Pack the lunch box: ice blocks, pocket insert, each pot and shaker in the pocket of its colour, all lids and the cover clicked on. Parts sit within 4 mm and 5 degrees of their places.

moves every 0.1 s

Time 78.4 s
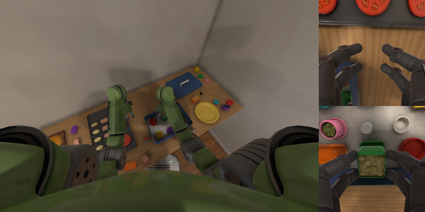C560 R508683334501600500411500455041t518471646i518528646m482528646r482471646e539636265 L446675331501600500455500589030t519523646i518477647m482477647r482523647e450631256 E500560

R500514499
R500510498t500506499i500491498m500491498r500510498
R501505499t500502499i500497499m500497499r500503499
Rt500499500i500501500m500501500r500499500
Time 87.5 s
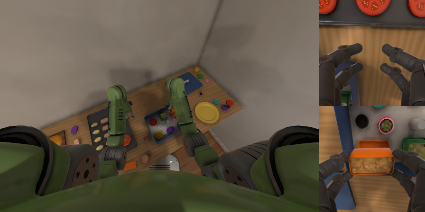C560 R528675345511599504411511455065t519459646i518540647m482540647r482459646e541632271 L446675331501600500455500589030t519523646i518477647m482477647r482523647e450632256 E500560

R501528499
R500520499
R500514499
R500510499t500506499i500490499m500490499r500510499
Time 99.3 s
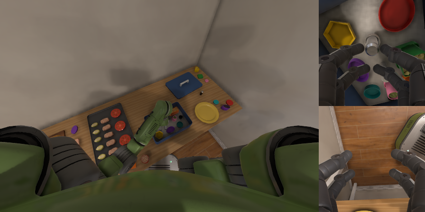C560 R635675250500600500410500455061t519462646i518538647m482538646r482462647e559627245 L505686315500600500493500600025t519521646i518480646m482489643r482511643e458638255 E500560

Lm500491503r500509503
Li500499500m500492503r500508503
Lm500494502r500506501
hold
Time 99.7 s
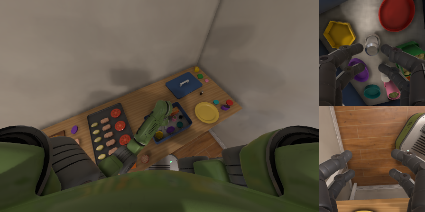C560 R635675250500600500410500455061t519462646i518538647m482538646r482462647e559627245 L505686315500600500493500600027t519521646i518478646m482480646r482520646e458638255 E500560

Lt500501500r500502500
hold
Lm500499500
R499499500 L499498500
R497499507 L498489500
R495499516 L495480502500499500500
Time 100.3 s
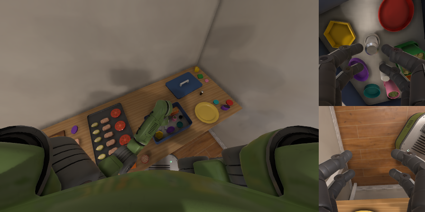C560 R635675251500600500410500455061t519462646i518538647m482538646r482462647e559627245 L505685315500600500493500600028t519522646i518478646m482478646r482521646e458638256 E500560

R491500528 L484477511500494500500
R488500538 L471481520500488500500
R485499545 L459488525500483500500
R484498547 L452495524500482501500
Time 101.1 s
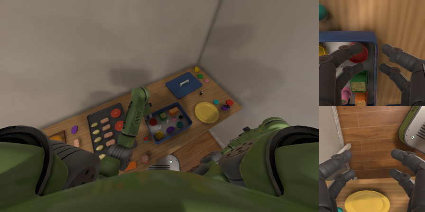C560 R624675285500600499410500455061t519462646i518538647m482538646r482462647e558629249 L474677330501600500454500589028t519522646i518478646m482478646r482521646e453635258 E500560

R486499525 L442499504500481501500
R491499516 L441498500501482501500
R495499507 L441499497501482501500
L441499494500481501500
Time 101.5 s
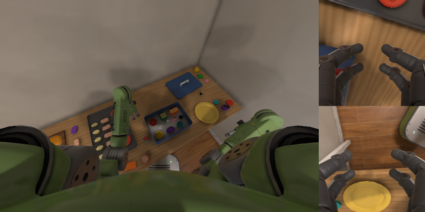C560 R620675293500600499410500455061t519462646i518538647m482538646r482462647e558629250 L450676331501600501432500573028t519522646i518478646m482478646r482521646e450635256 E500560

L442499491499481501500
R500500499 L442499488500481501500
L443499484500481501500
L444499481500481501500
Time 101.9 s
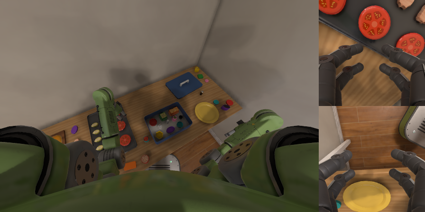C560 R620675293500600500410500455061t519462646i518538647m482538646r482462647e558629250 L426676327501600500415501552028t519522646i518478646m482478646r482521646e447635256 E500560

L445499478500482501500
L446499476500482501500
L448499473499482501500
L450499471499481501500
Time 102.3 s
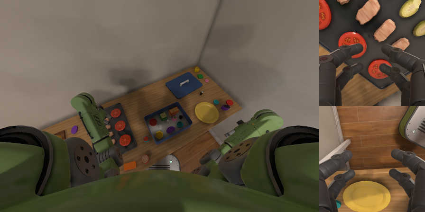C560 R620675293500600500410500455061t519462646i518538647m482538646r482462647e558629250 L404676317501600500404501529028t519522646i518478646m482478646r482521646e443635255 E500560

L452499468500480501500
L454499465500480501500
L458498461500480501500
L461498458499480501500
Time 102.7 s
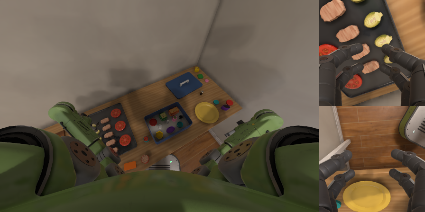C560 R620675293500600500410500455061t519462646i518538647m482538646r482462647e558629250 L386675304501600501400501501028t519522646i518478646m482478646r482521646e440635254 E500560

L465499455499480501500
L468499453499481501500
L472499452499483501500
L476499454499485501500
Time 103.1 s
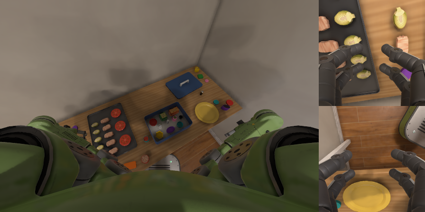C560 R620675293500600500410500455061t519462646i518538647m482538646r482462647e558629250 L372675285500600501403500474028t519522646i518478646m482478646r482521646e437635251 E500560

L483499464499488501500
L489500476500492500500
L495500489
L499500496499499500500
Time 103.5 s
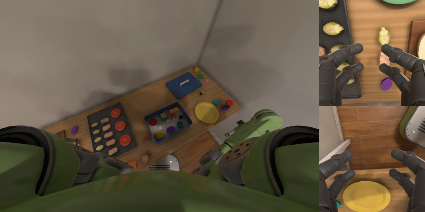C560 R620675293500600500410500455061t519462646i518538647m482538646r482462647e558629251 L367675274500600501407501462028t519522646i518478646m482478646r482521646e436634250 E500560

hold
hold
hold
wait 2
R501500499
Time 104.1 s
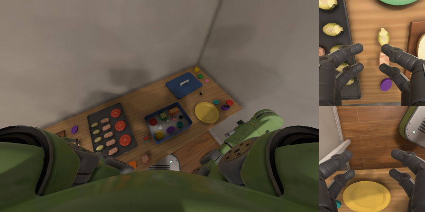C560 R620675293500600500410500455061t519462646i518538647m482538646r482462647e558629250 L367675274500600500407500462028t519522646i518478646m482478646r482521646e436634250 E500560

hold
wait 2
B500498502
B501493508
B502485516
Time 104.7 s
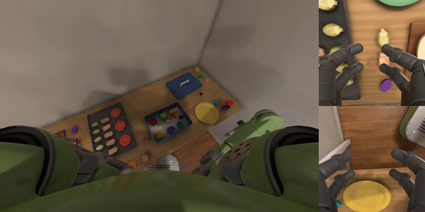C560 R621675293501600500410500455061t519462646i518538647m482538646r482462647e559629250 L367675274500600500407500462028t519522646i518478646m482478646r482521646e437634250 E500560

B503476526
L504498500 B504468535
B506461543
R503501500 B507455550
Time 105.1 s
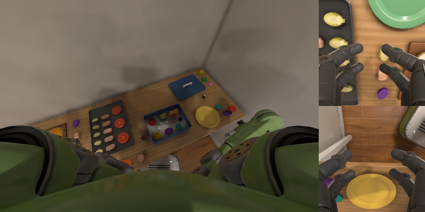C560 R621675293500600500410500455061t519462646i518538647m482538646r482462647e559629251 L368675275500600500407500462028t519522646i518478646m482478646r482521646e437634250 E500560

B508449557
B510444563
B511440568
B512436573
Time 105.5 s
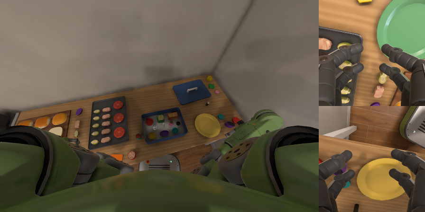C560 R621675293501600500410500455061t519462646i518538647m482538646r482462647e559629251 L367675275500600500407500462028t519522646i518478646m482478646r482521646e437634250 E500560

B512433576
B512431578
B512431578
B513431578
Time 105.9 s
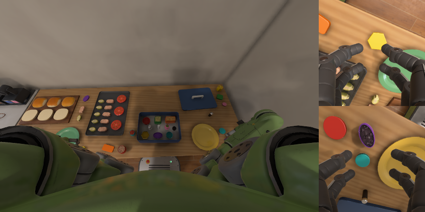C560 R620675293500600500410500455061t519462646i518538647m482538646r482462647e558629251 L367675275500600500407500462028t519522646i518478646m482478646r482521646e436634250 E500560

B513432577
B512434575
B511437571
B510441566
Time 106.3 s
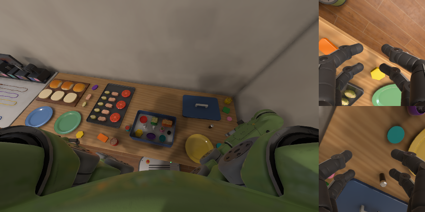C560 R620675293500600500410500455061t519462646i518538647m482538646r482462647e558629251 L367675274500600500407500462028t519522646i518478646m482478646r482521646e436634250 E500560

B509446561
B508451555
B507457548
L498501500500500500500 B505464540
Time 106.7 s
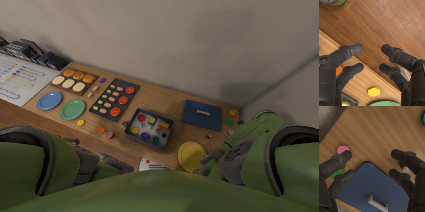C560 R620675293500600500410500455061t519462646i518538647m482538646r482462647e558629251 L367675274500600500407500462028t519522646i518478646m482478646r482521646e436634250 E500560

B504472531
B503480523
B502488514
hold
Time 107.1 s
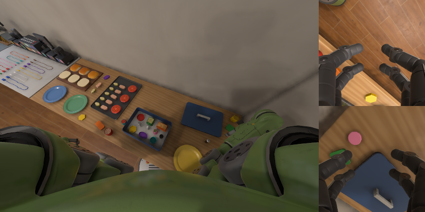C560 R620675293500600500410500455061t519462646i518538647m482538646r482462647e557629250 L366675274500600500407500462028t519522646i518478646m482478646r482521646e435634250 E500560

hold
hold
hold
hold
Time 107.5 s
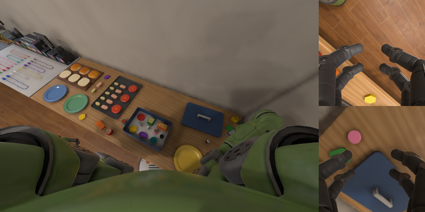C560 R621675293500600500410500455061t519462646i518538647m482538646r482462647e559629251 L367675274500600500407500462028t519522646i518478646m482478646r482521646e437634250 E500560

hold
R508502507500505500500t500501500i500498500m500499500r500502500
R514504515500511500500t500505499i500493499m500493499r500507499
R520506522500516500500t500502500i500498500m500498500r500502500
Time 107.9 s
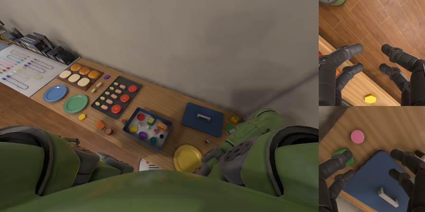C560 R623676296500600500408500462057t519463646i518536647m482536646r482464646e562630253 L367675274500600500407500462028t519522646i518478646m482478646r482521646e436634250 E500560

R522507525500519500500t500503500i500496500m500496500r500504500
R524507527500520500500t500507500i500491499m500491499r500509499
R525507527501520500500t500501500i500497500m500498500r500502500
R525507527501520499500t500505499i500493499m500493499r500507499
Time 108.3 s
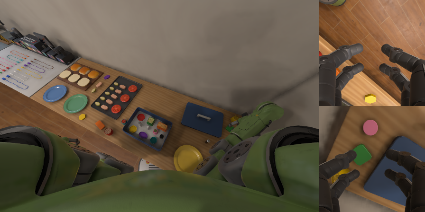C560 R633679306499600499401499489044t519469646i518529646m482529646r482471646e572630261 L367675274500600500407500462028t519522646i518478646m482478646r482521646e436634249 E500560

R524506527501520499500t500500501i500502501m500502501r500498501
R524506527501519499500t500500501
R524507527501519500500t500500501i500502501m500502501r500499501
R524507527501520500500
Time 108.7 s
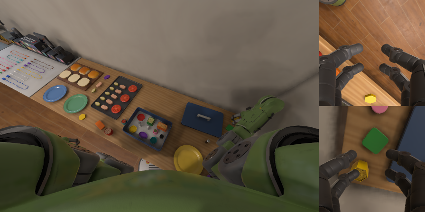C560 R643682318499600499401499516045t519469647i518530647m482530647r482470647e583627271 L367675274500600500407500462028t519522646i518478646m482478646r482521646e436634250 E500560

R524506525501520499500i500499500r500501500
R519505520501516499500t500501500m500499500r500501500
R513503515501511499500
R506501507501506499500
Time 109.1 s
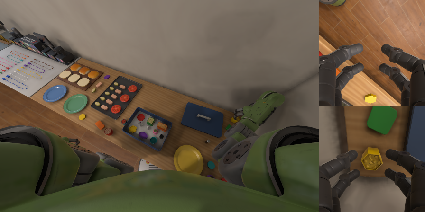C560 R651685327499600500408499538043t519470647i518530647m482530647r482471647e591622278 L367675274500600500407500462028t519522646i518478646m482478646r482521646e436634249 E500560

R502500502
hold
hold
hold
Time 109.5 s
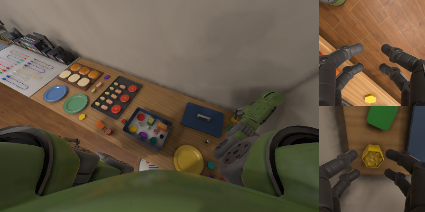C560 R651685328500600500408500540043t519470647i518530647m482530647r482471647e592622279 L367675274500600500407500462028t519522646i518478646m482478646r482521646e436634249 E500560

hold
R499499499
R498499499
hold
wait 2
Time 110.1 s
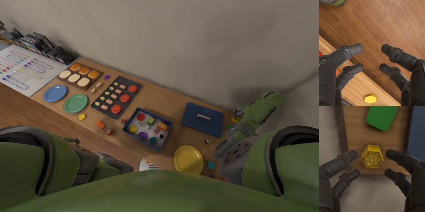C560 R651685328500600500408500540043t519470647i518530647m482530647r482471647e591622278 L367675274500600500407500462028t519522646i518478646m482478646r482521646e436634249 E500560

R501505502499504500500
R501513504499507500500
R501520505500509500500
R501522505500509500500
